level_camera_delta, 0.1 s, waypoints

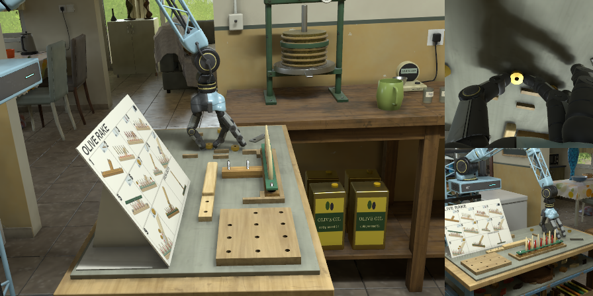R -67 526 1507, 0 100 0, 99 0 14, 21, tips 0 -27 176, 30 106 171, 0 17 178, -30 105 172. Base. Camera 565, -2 34 94, 100 5 0

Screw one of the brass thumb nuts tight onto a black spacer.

R520470490500500499485t500506499i500495502m500494498r500499500 B499500500
